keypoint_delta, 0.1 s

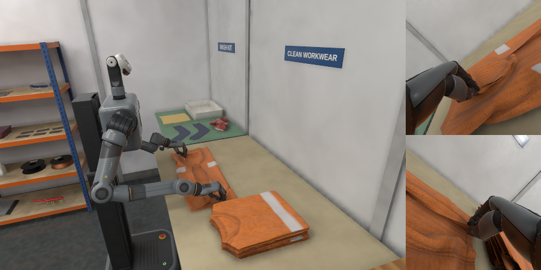R 46 761 1023, 50 86 11, 84 -51 20, 0, tips 17 36 124, 24 50 125, 6 52 126, -13 47 121. L -173 756 1497, 33 94 9, -90 34 -27, 0, tips 13 -46 122, 24 -51 125, 6 -51 127, -13 -47 121. Base. Camera 791, -2 38 92, 100 6 0

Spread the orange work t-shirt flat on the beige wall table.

R504497500490505498490507498t505532485i499483491m500490494r499505500 L502499501494502498495503498t507476487i499516493m500510493r500496500 B500500500
